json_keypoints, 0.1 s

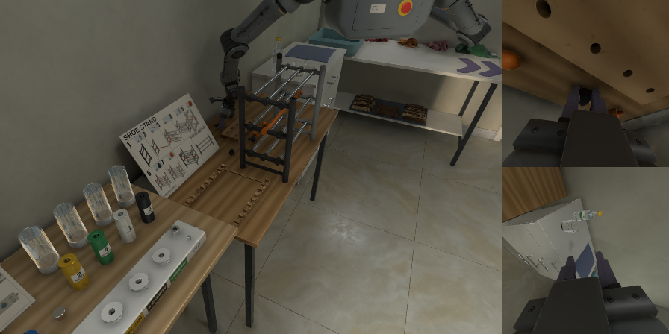R 520 -253 468, 67 55 -50, 37 34 87, 40. L 391 521 19, 8 33 -94, -97 22 0, 24. Base. Camera -1055 631 862, 77 -15 -62, -19 -98 0
{"right": {"points": [439.7, -318.2, 527.9, 509.3, -262.6, 442.1, 531.3, -242.4, 494.0]}, "left": {"points": [381.3, 480.5, 131.5, 369.1, 525.4, 18.7, 411.9, 515.6, 18.8]}, "base": [0.0, 0.0, 0.000]}

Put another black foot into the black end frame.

{"right": {"points": [439.7, -318.3, 527.9, 509.3, -262.7, 442.1, 531.4, -242.5, 494.0]}, "left": {"points": [381.3, 480.3, 131.6, 380.7, 522.5, 18.8, 400.4, 518.0, 18.8]}, "base": [0.1, -0.1, 0.000]}
